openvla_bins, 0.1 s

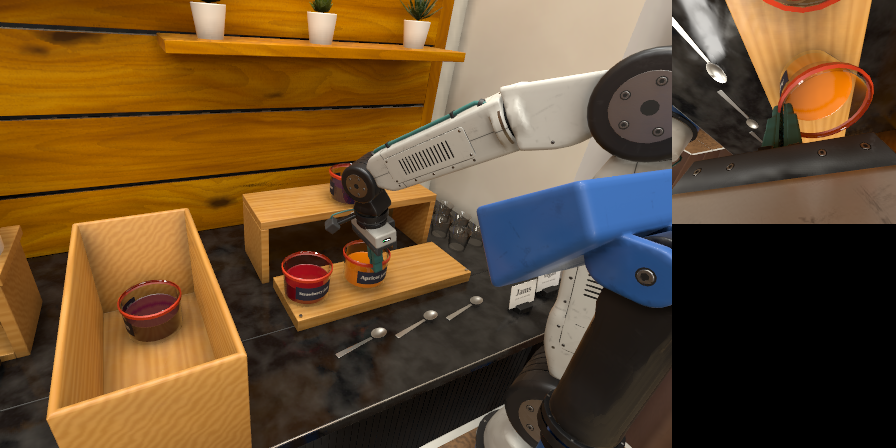R 90 92 858, 13 81 57, -42 -47 77, 3. Camera 586, 7 -87 -48

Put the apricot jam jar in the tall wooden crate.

128 117 122 128 128 128 0
